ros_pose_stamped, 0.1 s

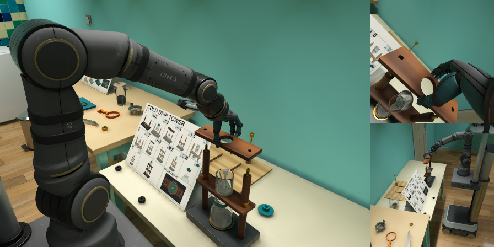R 478 -14 338, 7 -1 -100, 100 1 7, 52, tips 13 7 105, 17 71 105, 3 72 105. Base. Camera -42 -431 708, 59 68 -44, 75 -66 -1
pose: {position: {x: 0.4782, y: -0.0136, z: 0.3379}, orientation: {x: 0.705, y: 0.709, z: 0.022, w: 0.029}}
gripper: {position: 0.0522}
thumb: {thumb_x: 0.0130, thumb_y: 0.0065, thumb_z: 0.1046}
index: {index_x: 0.0174, index_y: 0.0711, index_z: 0.1052}
middle: {middle_x: 0.0029, middle_y: 0.0715, middle_z: 0.1054}
base: {forward: 0.0000, left: 0.0000, turn_left: 0.000}

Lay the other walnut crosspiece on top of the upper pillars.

pose: {position: {x: 0.4730, y: -0.0210, z: 0.3129}, orientation: {x: 0.719, y: 0.695, z: 0.002, w: -0.003}}
gripper: {position: 0.0375}
thumb: {thumb_x: 0.0150, thumb_y: 0.0350, thumb_z: 0.0994}
index: {index_x: 0.0172, index_y: 0.0532, index_z: 0.1029}
middle: {middle_x: 0.0033, middle_y: 0.0617, middle_z: 0.1032}
base: {forward: 0.0000, left: -0.0001, turn_left: 0.000}
